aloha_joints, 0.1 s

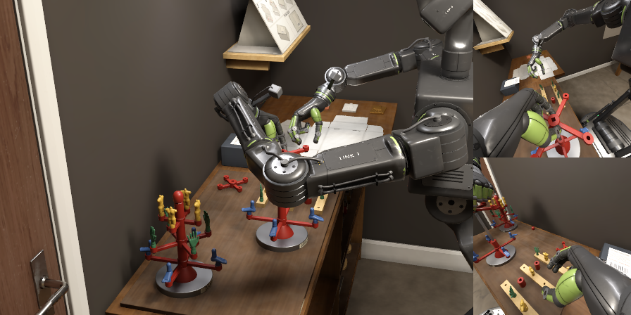R joints 48 85 -64 103 130 -43 -13, 413 -311 164, -20 58 -79, 95 31 -1, 34, tips 15 22 124, 23 72 125, 7 72 125, -10 40 66, -21 40 59. L joints 78 26 -65 84 116 -87 -22, 415 20 268, -43 0 -90, 0 100 0, 11, tips 15 -29 124, 16 -64 125, 7 -45 62, -10 -42 56, -22 -42 51. Torso joints 450. Base. Camera 82 1457 926, 27 -87 -42, -96 -29 -3
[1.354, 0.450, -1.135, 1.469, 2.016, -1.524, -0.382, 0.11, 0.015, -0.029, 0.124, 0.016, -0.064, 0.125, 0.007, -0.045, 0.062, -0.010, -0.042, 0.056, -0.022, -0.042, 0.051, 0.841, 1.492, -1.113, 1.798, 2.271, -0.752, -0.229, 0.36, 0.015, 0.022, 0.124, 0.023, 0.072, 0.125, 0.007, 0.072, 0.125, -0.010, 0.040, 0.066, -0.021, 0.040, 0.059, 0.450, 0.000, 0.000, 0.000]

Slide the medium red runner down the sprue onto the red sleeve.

[1.344, 0.466, -1.134, 1.490, 2.002, -1.500, -0.367, 0.00, 0.017, -0.043, 0.120, 0.017, -0.051, 0.120, 0.007, -0.045, 0.063, -0.011, -0.042, 0.056, -0.021, -0.041, 0.051, 0.841, 1.492, -1.113, 1.798, 2.271, -0.751, -0.229, 0.36, 0.015, 0.022, 0.124, 0.023, 0.072, 0.125, 0.007, 0.072, 0.125, -0.010, 0.040, 0.066, -0.022, 0.040, 0.059, 0.450, 0.000, 0.000, 0.000]
